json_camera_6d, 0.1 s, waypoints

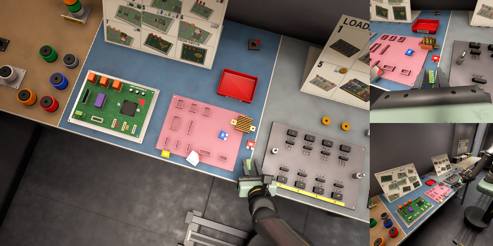R 217 135 1008, -3 -61 79, 100 -3 1, 28. Base. Camera 1048, 0 -25 -97
{"arm": {"position": [0.217, 0.135, 1.008], "rotation": [-0.014, -0.788, -0.615, 0.999, -0.029, 0.014], "gripper": 0.028}, "base": [0.000, 0.000, 0.000]}

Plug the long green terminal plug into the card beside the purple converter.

{"arm": {"position": [0.217, 0.140, 1.026], "rotation": [-0.010, -0.794, -0.608, 1.000, -0.021, 0.012], "gripper": 0.028}, "base": [0.000, 0.000, 0.000]}
